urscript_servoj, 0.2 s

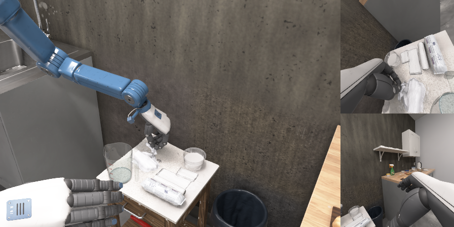R joints 54 44 -76 107 -117 14 -138, 690 48 442, -6 74 -67, 84 39 36, 136, tips 21 -15 175, 30 148 177, 6 149 178, -18 150 173, -40 147 146. L joints -19 34 12 103 16 -74 30, 452 609 119, -30 0 -95, -81 -53 25, 0, tips 24 -72 173, 29 -90 177, 6 -69 177, -18 -77 173, -39 -81 155. Torso joints 492. Camera 1111 -244 962, -47 70 -53, 83 56 1
servoj([0.9435, 0.7653, -1.3298, 1.8589, -2.0379, 0.2445, -2.4096]) # right
rq_move(0) # right
set_thumb([0.021, -0.015, 0.175]) # right
set_index([0.030, 0.148, 0.177]) # right
set_middle([0.006, 0.149, 0.178]) # right
set_ring([-0.018, 0.150, 0.173]) # right
set_little([-0.040, 0.147, 0.146]) # right
servoj([-0.3252, 0.5904, 0.2101, 1.8005, 0.2879, -1.2847, 0.5197]) # left
rq_move(255) # left
set_thumb([0.024, -0.072, 0.173]) # left
set_index([0.029, -0.090, 0.177]) # left
set_middle([0.006, -0.069, 0.177]) # left
set_ring([-0.018, -0.077, 0.173]) # left
set_little([-0.039, -0.081, 0.155]) # left
set_torso([0.492])

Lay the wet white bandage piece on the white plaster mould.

servoj([-0.3349, 0.5703, 0.1968, 1.7722, 0.2711, -1.2415, 0.5192]) # left
set_thumb([0.024, -0.087, 0.165]) # left
set_index([0.029, -0.080, 0.174]) # left
set_middle([0.007, -0.064, 0.174]) # left
